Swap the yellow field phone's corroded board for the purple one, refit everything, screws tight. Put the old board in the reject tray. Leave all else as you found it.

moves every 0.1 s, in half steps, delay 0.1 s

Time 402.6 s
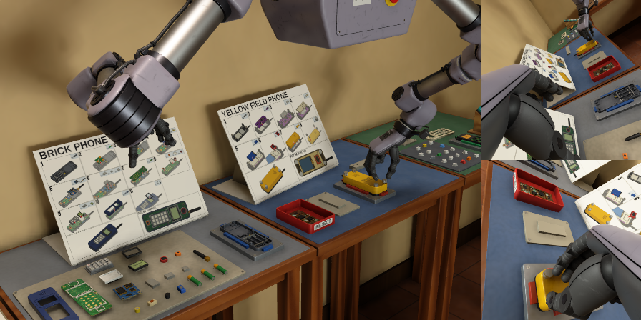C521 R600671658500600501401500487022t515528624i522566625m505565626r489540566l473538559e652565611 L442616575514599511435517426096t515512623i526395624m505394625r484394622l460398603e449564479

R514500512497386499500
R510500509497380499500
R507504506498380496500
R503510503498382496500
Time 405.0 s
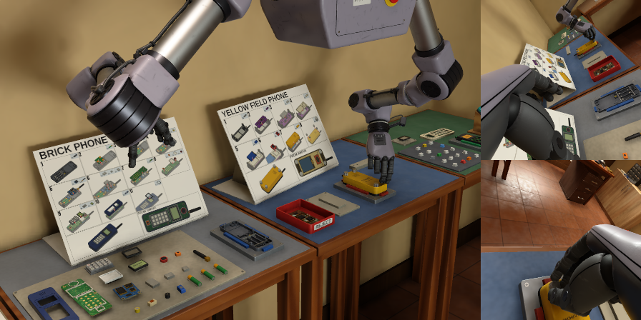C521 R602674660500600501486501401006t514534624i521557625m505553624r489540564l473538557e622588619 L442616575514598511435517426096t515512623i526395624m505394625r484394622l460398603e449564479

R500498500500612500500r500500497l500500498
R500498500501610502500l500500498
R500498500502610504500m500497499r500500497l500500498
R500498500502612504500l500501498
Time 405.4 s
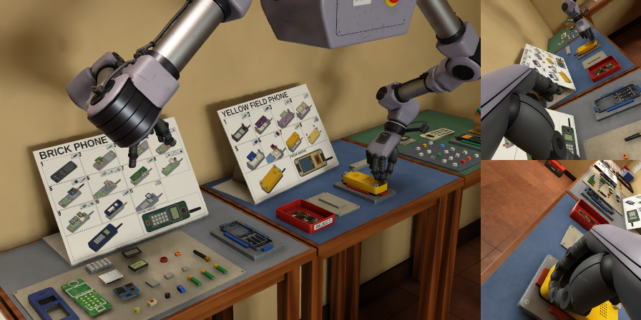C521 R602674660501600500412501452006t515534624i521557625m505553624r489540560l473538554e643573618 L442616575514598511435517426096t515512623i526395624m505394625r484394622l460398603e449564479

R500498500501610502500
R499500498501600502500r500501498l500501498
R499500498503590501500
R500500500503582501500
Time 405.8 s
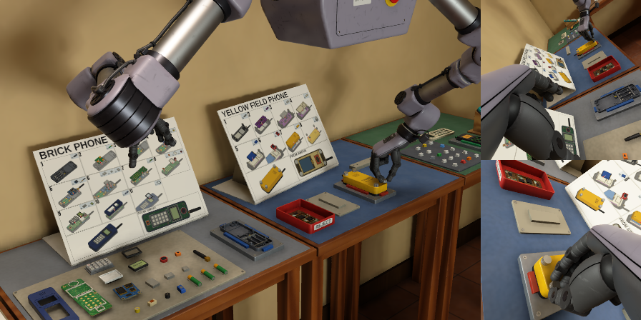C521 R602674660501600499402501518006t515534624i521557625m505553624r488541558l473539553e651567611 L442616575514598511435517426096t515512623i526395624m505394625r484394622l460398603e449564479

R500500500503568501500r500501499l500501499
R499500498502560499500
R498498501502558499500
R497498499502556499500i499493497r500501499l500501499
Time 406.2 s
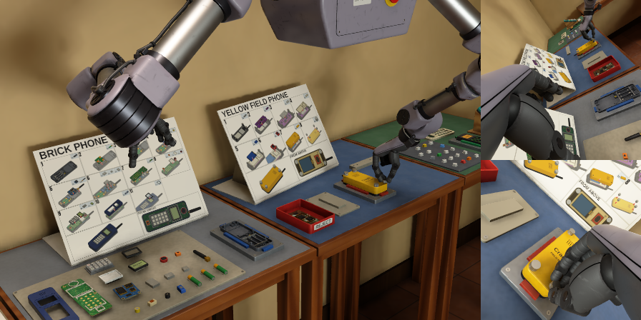C521 R602674660500600499423501564006t515534624i521557625m505553624r488542557l472540551e649570596 L442616575514598511435517426096t515512623i526395624m505394625r484394622l460398603e449564479

R497500499502554499500
R497502499502554499500
R497502499504552498500
R497500499504560498500
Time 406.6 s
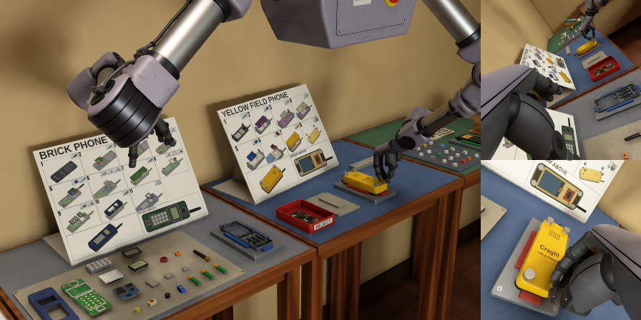C521 R602674660500600499455501589006t515534624i521556625m505553624r488543556l472540551e643575584 L442616575514599511435517426096t515512623i526395624m505394625r484394622l460398603e449564479

R498500501502580499500
R498500501503596501500
R498500501502606499500
R498500501500608500500
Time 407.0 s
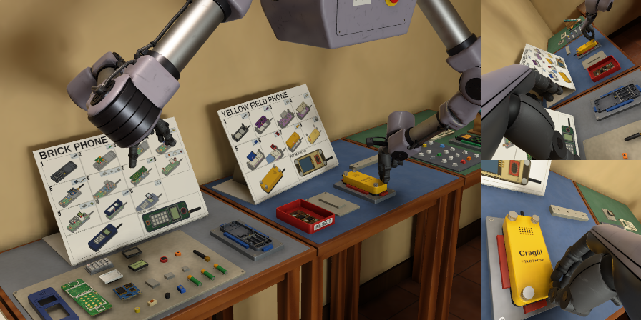C521 R602674660500600500516500599006t515534624i521557625m505553624r488543556l472540551e634580578 L442616575514599511435517426096t515512623i526395624m505394625r484394622l460398603e449564479

R498500501500610500500
R498498501499610498500
R498498501499614498500
R498500501499612498500
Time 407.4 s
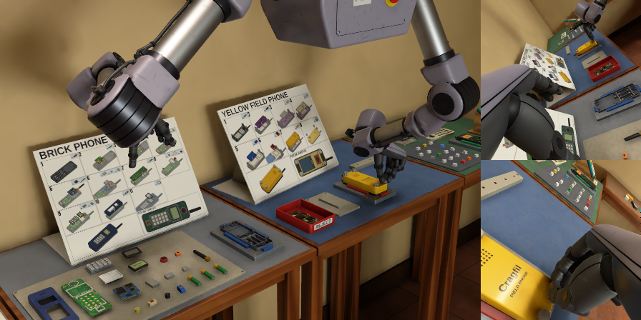C521 R602674660499600501589501545006t515534624i521557625m505553624r488543556l472540551e614592582 L442616575513599511435517426096t515512623i526395624m505394625r484394622l460398603e449564479

R498500501499610498500
R498498501497610499500
R500498500497610499500
R500498500497596499500
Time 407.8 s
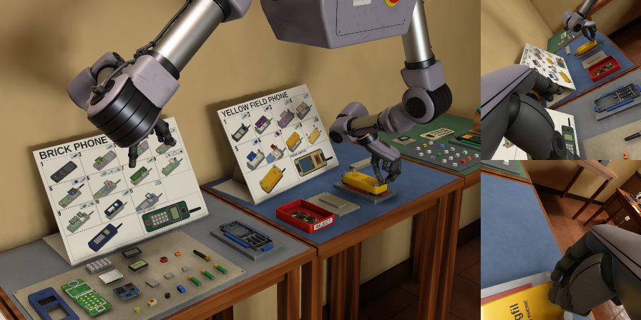C521 R602675660500600501597501475005t515534624i521557625m505553624r488543556l472540551e608596594 L442616575513599511435517426096t515512623i526395624m505394625r484394622l460398603e449564479

R498498501496556500500
hold
R500500500498502501500i499494498m500498499
Rt502507499i500495499m500499500
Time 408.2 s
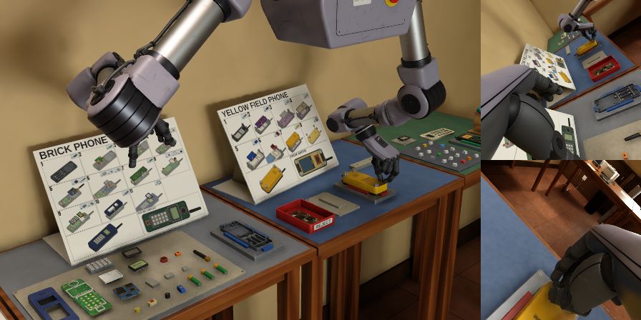C521 R602674660500600500582500443006t515534624i521557625m505553625r488543556l472540551e607596604 L442616575514599511435517426096t515512623i526395624m505394625r484394622l460398603e449564479

hold
R500498500500498500500t501504499i500497499m500499500
R500498500500494500500t500501499i500499499m500499499
R500500500500478500500t500500499i500500499m500500499
R498498501500438500500t500499500
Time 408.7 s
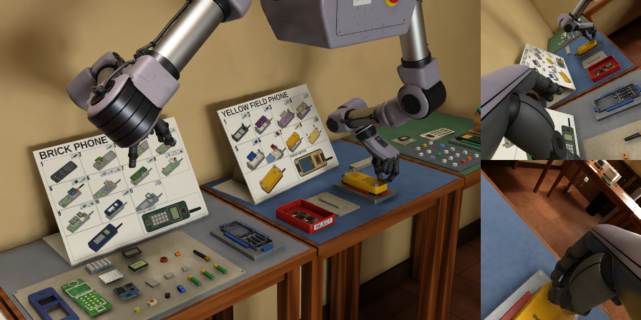C521 R602674660500600500586500449007t515533624i521558625m505553624r488543556l472540551e607596603 L442616575514598511435517426096t515512623i526395624m505394625r484394622l460398603e449564479

R498498501500402500500t500499500i500501500m500501500
R498498501500388500500i500501500m500502500
R498496501502386499500t500496500i500503500m500505500
R498496501503384501500t500497500i500503500m500505500
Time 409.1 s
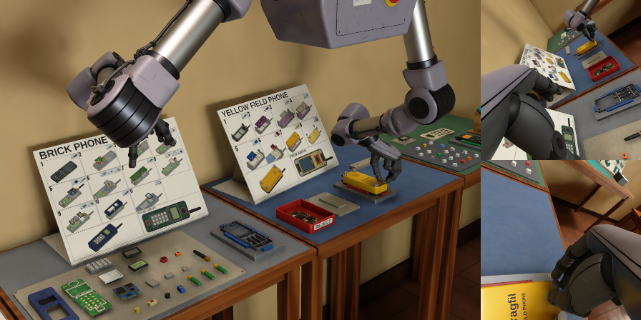C521 R602674660500600499599500514010t515532624i522560625m505555624r488543556l472540551e608595591 L442616575514599511435517426096t515512623i526395624m505394625r484394622l460398603e449564479

R498498501503386501500t500499500m500504500
R500500500503384501500i500501500m500501500
R499500498501384502500i500501500m500502500r500499502l500499502
R501500497501384502500m500504501r500498506l500499504
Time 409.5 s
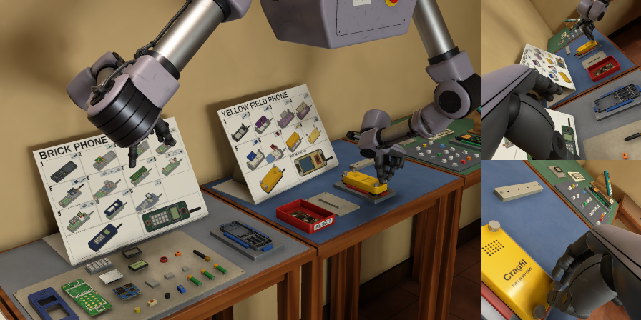C521 R602674660501600500554500584016t515530624i522563625m505559624r488543556l472540551e621588577 L442616575514598511435517426096t515512623i526395624m505394625r484394622l460398603e449564479

R502498499501390502500r500499505l500499504
R502500499499412503500r500499505l500499504
R500500500499426503500r500499504l500499504
R500500500499434503500r500499504l500499504
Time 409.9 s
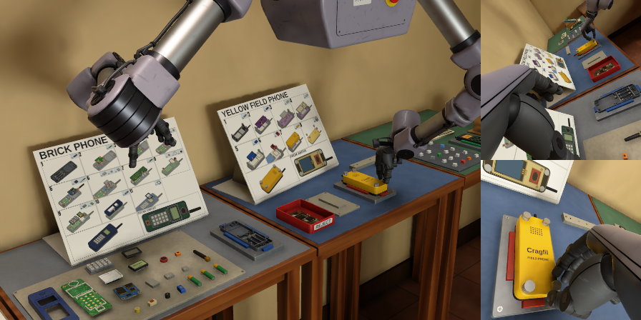C521 R602674660501600500476500597018t515531624i522563625m505563625r489541563l473539556e639577580 L442616575514598511435517426096t515512623i526395624m505394625r484394622l460398603e449564479

R503498501501440502500l500499503
R503498501500446500500r500500502
R500500500500448500500t500499500
R500500500500448500500
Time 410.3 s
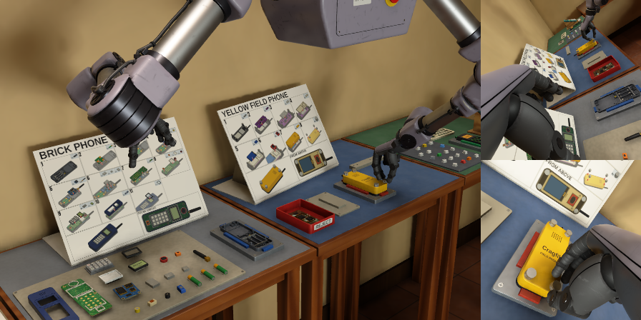C521 R602674660500600500442500581018t515531624i522563625m505563625r489540566l473538559e644574584 L442616575514598511435517426096t515512623i526395624m505394625r484394622l460398603e449564479

R502500499497446499500
R502500499497444499500
R498500501498440501500
R497500499498436501500
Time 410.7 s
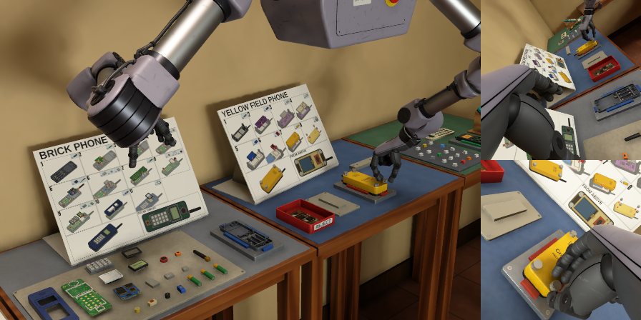C521 R602674660501600501411500546019t515530624i522563625m505563625r489540566l473538559e651567600 L442616575514598511435517426096t515512623i526395624m505394625r484394622l460398603e449564479

R500498500498424501500
R502498499497406499500
R501498502498392501500
R500500500498388501500
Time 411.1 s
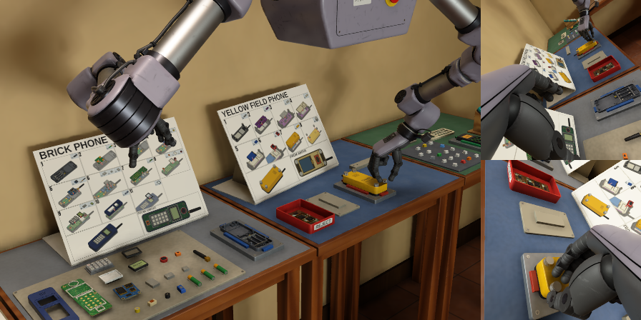C521 R602674660500600501402501482019t515530624i522563625m505563625r489540566l473538559e649568615 L442616575514599511435517426096t515512623i526395624m505394625r484394622l460398603e449564479

R500500500497384499500
R503500501497386497500
R501500502498384496500
R501500502498384496500
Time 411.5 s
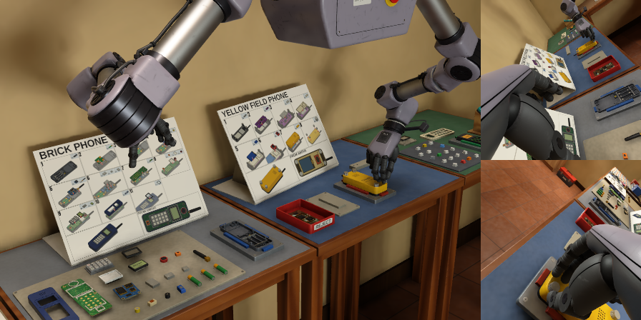C521 R602673660499600501441500419019t515530624i522563625m505563625r489540566l473538559e638577620 L442616575513599511435517426096t515512623i526395624m505394625r484394622l460398603e449564479

R500502500498384496500
R500502500498386496500
R500500500499412494500
R500498500499458494500
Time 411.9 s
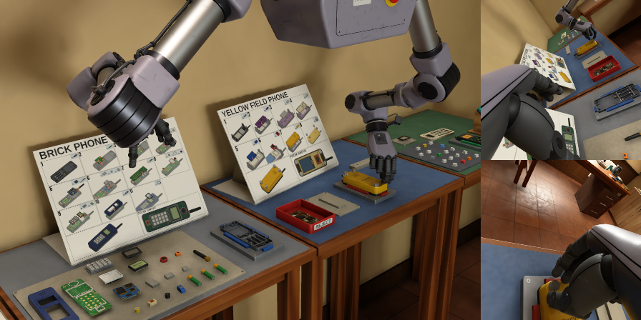C521 R602674660498600500521500402019t515530624i522563625m505563625r489540566l473538559e620589618 L442616575513599511435517426096t515512623i526395624m505394625r484394622l460398603e449564479

hold
hold
hold
R499502498500500500500t500503500i500496500m500496500
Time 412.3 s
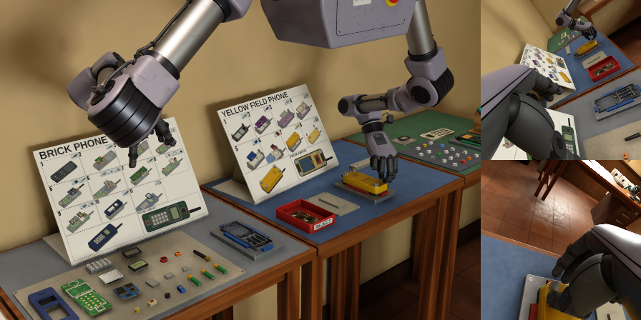C521 R602674660500600500531500405019t515530624i522563625m505563625r489540566l473538559e615591616 L442616575514599511435517426096t515512623i526395624m505394625r484394622l460398603e449564479

R501502497t500504500i500495500m500495500
R501504497t500504500i499495500m500495500
R501504497t500504500i499494500m500495500
R499502498500504500500t500499500i499494500m500495500
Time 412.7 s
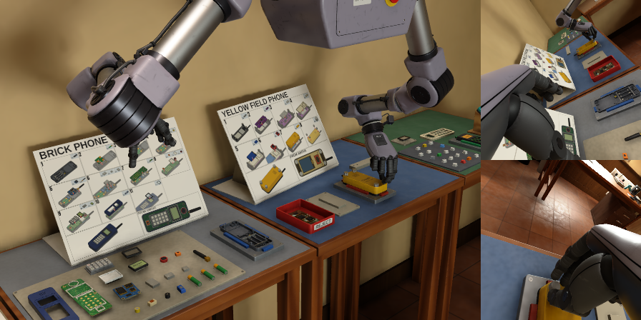C521 R602674660500600500531500405010t515533624i521558626m505558626r489540566l473538559e615592615 L442616575514599511435517426096t515512623i526395624m505394625r484394622l460398603e449564479

R499502498500508500500i500499500m500495500
R500502500500510500500i500500499m500495500
R500500500500514500500t501507499i500496499m500499499
R500498500500524500500t501511497i499494498m500498498r500500497l500500498
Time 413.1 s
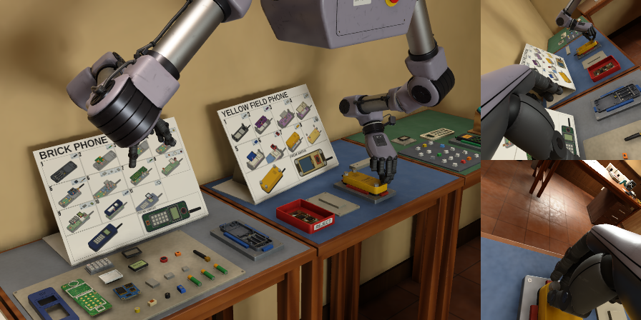C521 R602674659500600500523500403008t515531624i521557626m505553626r489540566l473538559e617591616 L442616575514599511435517426096t515512623i526395624m505394625r484394622l460398603e449564479

R500500500500538500500t501510498i499493498
R502500499500566500500i499493498m500497499r500500497l500500497
R502498499500594500500m500498499r500500497
R500498500501608502500t503510498i499493498m500497499r500500497l500500498
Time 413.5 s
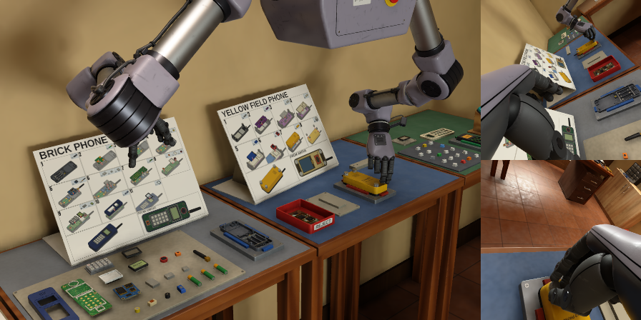C521 R602674659501600500485500401006t513533624i521556626m505553625r489540563l473538557e622588619 L442616575514598511435517426096t515512623i526395624m505394625r484394622l460398603e449564479

R500500500501610502500t503511497i499492497m500497498r500500497l500500498
R500500500501610502500t503512496r500500497l500500498
R500498500501610502500l500501498
R500498500501610502500i499492497r500501497l500501498
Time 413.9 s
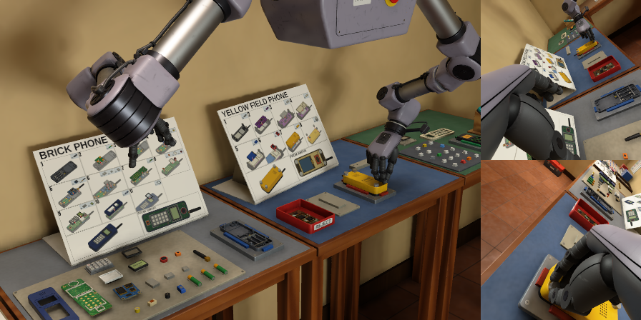C521 R602674660501600500417501444006t513534624i521555626m505552624r489540559l473538554e639576619 L442616575514598511435517426096t515512623i526395624m505394625r484394622l460398603e449564479

R500500500501608502500i499491497l500501498
R499500498503600501500
R501500497503588501500t504512497r500501499l500501498
R501500497503580501500
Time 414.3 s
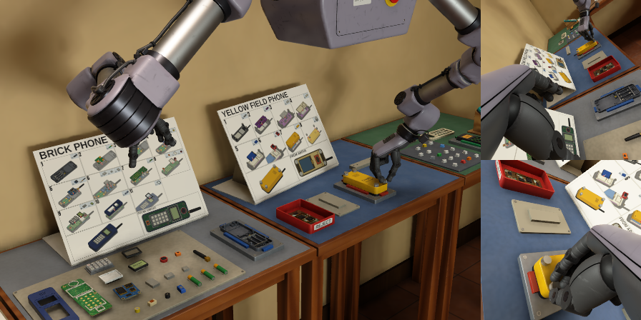C521 R602674660501600499402501518005t513534624i521556626m505553624r488541557l473539552e650567611 L442616575514598511435517426096t515512623i526395624m505394625r484394622l460398603e449564479

R499500498503570501500
R499500498503562501500
R499500498502558499500
R499500498502554499500
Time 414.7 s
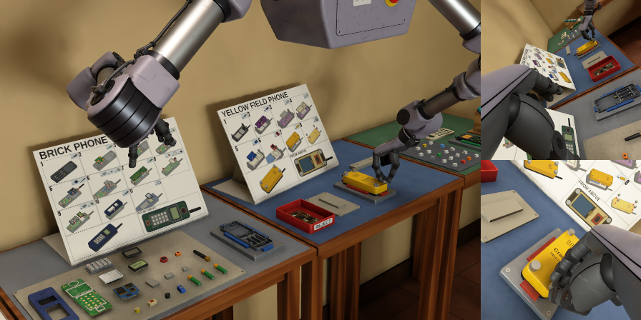C521 R602674660500600499427501568005t514534624i521556626m505553624r488542556l472540551e648571592 L442616575514599511435517426096t515512623i526395624m505394625r484394622l460398603e449564479

R500500500502552499500
R500500500502552499500
R497500499504554498500
R497502499502560499500i499489496m500498500r500501500l500501500
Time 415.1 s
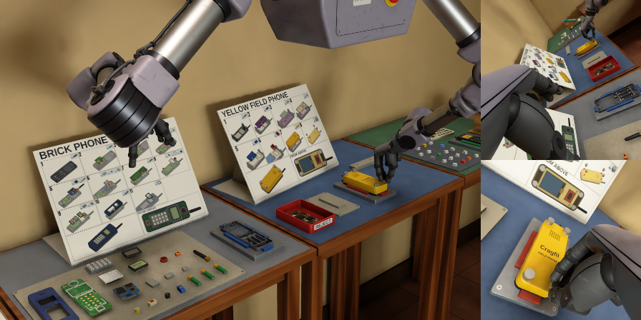C521 R602674660500600499454501589005t514534624i521556626m505553624r488542556l472540551e643574584 L442616575514599511435517426096t515512623i526395624m505394625r484394622l460398603e449564479

R497502499502578499500
R500500500502596499500
R498500501503606501500
R498500501501610502500
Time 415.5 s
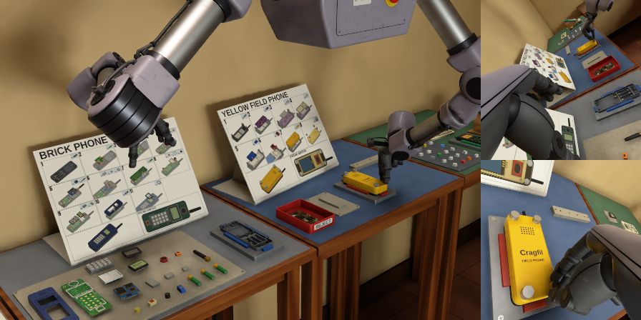C521 R602674660500600500514500599005t514534624i521556626m505553625r488543556l472541551e634580578 L442616575513599511435517426096t515512623i526395624m505394625r484394622l460398603e449564479

R500500500500612500500
R500500500499612498500
R499500498499610498500
R497500499497612499500
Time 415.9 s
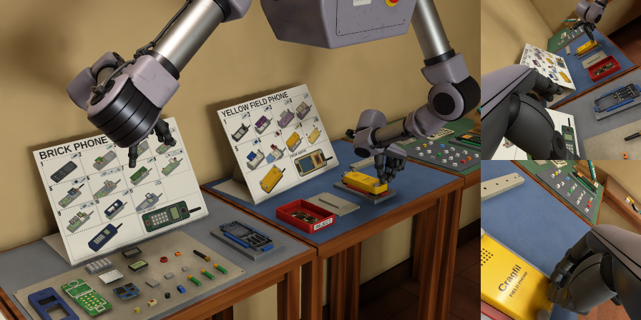C521 R603674660500600501583500556005t514534624i521556626m505552625r488543556l472541551e618590579 L442616575513599511435517426096t515512623i526395624m505394625r484394622l460398603e449564479

R497500499498610501500
R500500500498610501500
R500500500497612499500
R498500501496600500500
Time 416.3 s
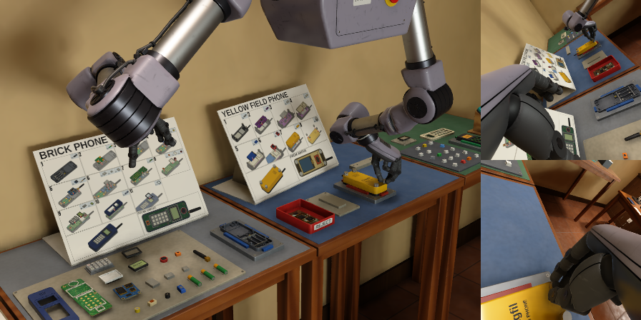C521 R603674660500600502594500466005t514534624i521556626m505552625r488543556l472541551e607596598 L442616575513599511435517426096t515512623i526395624m505394625r484394622l460398603e449564479

R497500499496558502500
R500500500498520501500
hold
R500500500498500501500
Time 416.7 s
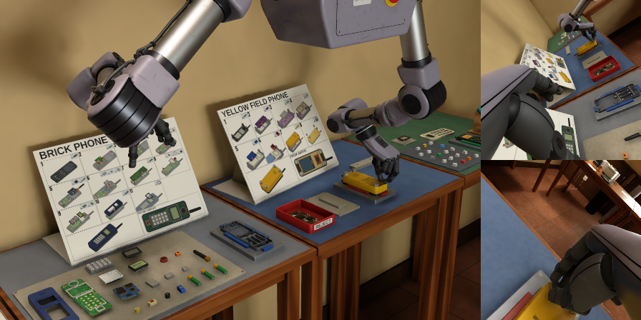C521 R602674660501600501582500443005t514534624i521556626m505552625r488543556l472541551e607596604 L442616575514599511435517426096t515512623i526395624m505394625r484394622l460398603e449564479

Rt502508497i499492497m500499499
R500500500498496501500t501502499i500498499m500499500
R498500501500480500500t500499500i500501500m500501500
R498498501500440500500
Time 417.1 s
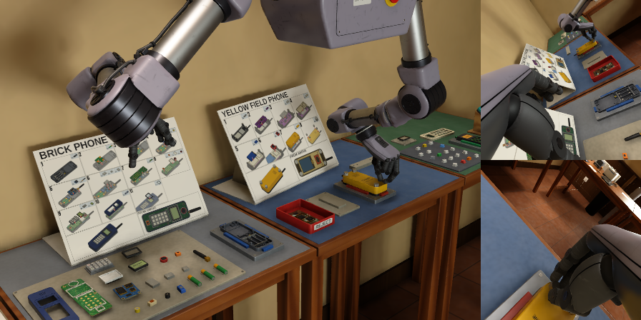C521 R603674660500600500584500446007t514533624i521556626m505552625r488543556l472541551e607596604 L442616575514598511435517426096t515512623i526395624m505394625r484394622l460398603e449564479

R498498501500406500500t500499500i500501500m500502500
R498498501500390500500t500499500
R498498501500384500500t500497500i500502499m500504500
R497498499503384501500t500495500i501507499m500510500r500499503l500499503
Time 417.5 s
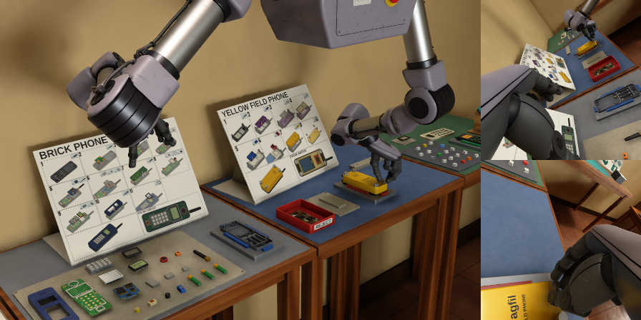C521 R602674660501600499597500524011t514531624i521559626m505555625r488543556l472541551e610594586 L442616575514599511435517426096t515512623i526395624m505394625r484394622l460398603e449564479

R497498499503386501500t501497500i501508498m500511500r500498506l500499504
R499498498501384502500t501499500i500505499m500506500r500497507l500499504
R500498500501386502500t501502500i500501500r500498506l500499504
R500498500501388502500t500502500i500498501r500499504l500499504
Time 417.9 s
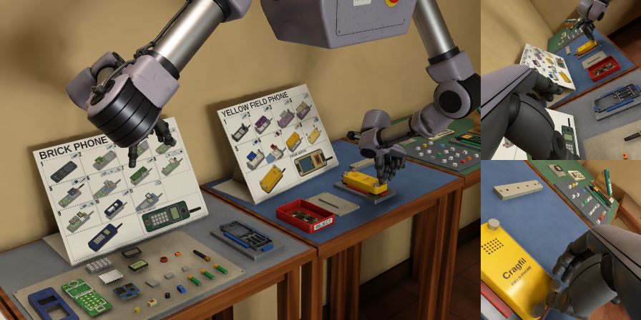C521 R602674660501600499546500589022t515529624i522566625m505564625r489540563l473539555e625586576 L442616575514598511435517426096t515512623i526395624m505394625r484394622l460398603e449564479

R499500498501390502500l500499504
R502500499501410502500l500499503
R500498500499426503500r500500501
R500500500499434503500
